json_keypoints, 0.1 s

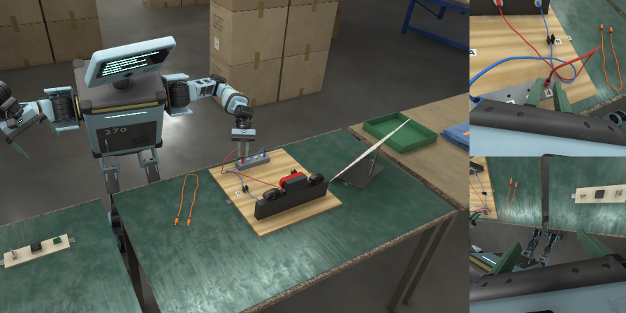R 418 -306 1165, 4 41 -91, 35 -86 -37, 110. L 315 486 878, 70 -26 -66, -35 -94 0, 23. Base. Camera 1623 -102 1897, -75 31 -58, 36 93 4
{"right": {"points": [412.6, -354.2, 1274.5, 395.2, -249.5, 1188.8, 440.3, -361.7, 1141.1]}, "left": {"points": [231.5, 517.3, 957.3, 308.0, 465.9, 877.6, 323.0, 505.9, 877.5]}, "base": [0.0, 0.0, 0.000]}

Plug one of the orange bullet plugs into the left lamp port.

{"right": {"points": [412.6, -354.2, 1274.6, 395.3, -249.4, 1188.9, 440.4, -361.6, 1141.2]}, "left": {"points": [225.6, 517.6, 1003.1, 300.1, 464.9, 921.8, 316.0, 507.8, 921.5]}, "base": [0.1, 0.0, 0.000]}
